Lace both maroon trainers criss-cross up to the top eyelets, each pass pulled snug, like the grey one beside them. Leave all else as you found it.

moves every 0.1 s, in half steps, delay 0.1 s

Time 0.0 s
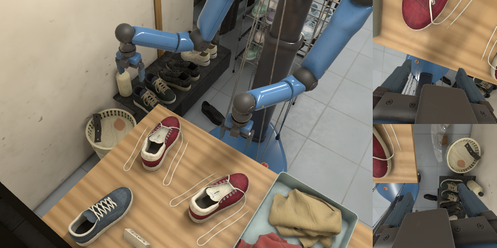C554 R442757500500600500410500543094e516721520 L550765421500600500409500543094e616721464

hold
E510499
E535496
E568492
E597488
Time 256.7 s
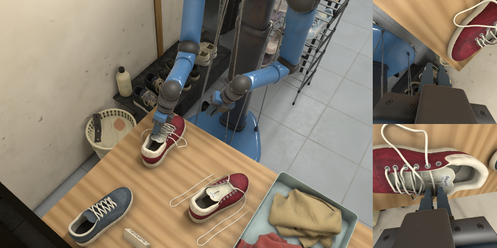C554 R470779441471594483470474408013e504741527 L528779466454588507411454501012e615745511

hold
hold
hold
hold
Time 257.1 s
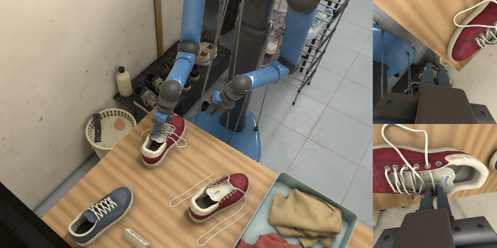C554 R470779441471594483470474408013e504741527 L528779466454588507411454501012e615745511

R498500504494512495500
R498500507486522488500
R496500505484524485500
R497500502485522486500
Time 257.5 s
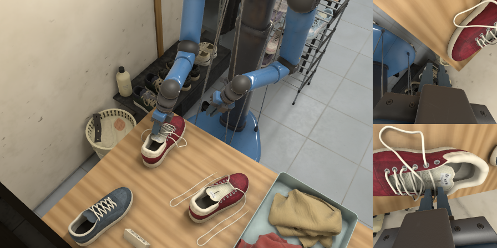C554 R470779441473594480461471413013e504741529 L528779466454588507411454501012e615745511

R497502502491514492500
hold
hold
R502500499500500500487
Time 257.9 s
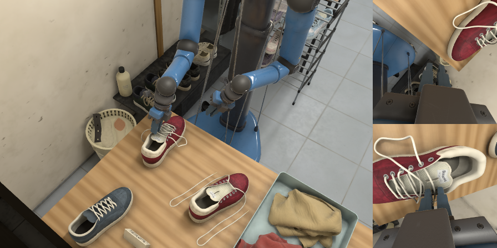C554 R469780442477594476450468420013e504742531 L528779466454588507411454501012e615745511

hold
hold
hold
hold
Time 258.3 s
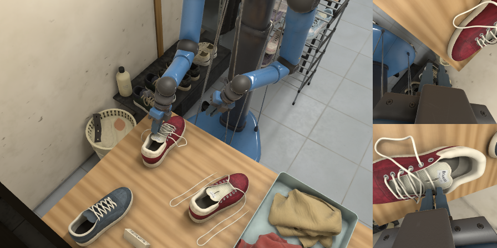C554 R469780442477594476450468420003e504742531 L528779466454588507411454501012e615745511

hold
R500498500
R501494504
R499488508
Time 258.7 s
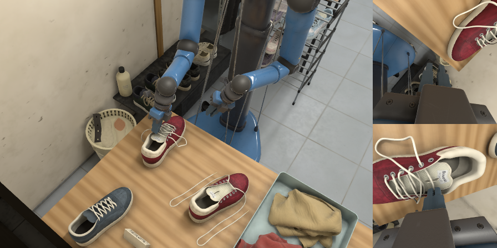C554 R469780442477594476450468420003e504742531 L528779466454588507411454501012e615745511

R494484515
R488482517
R490488513
hold
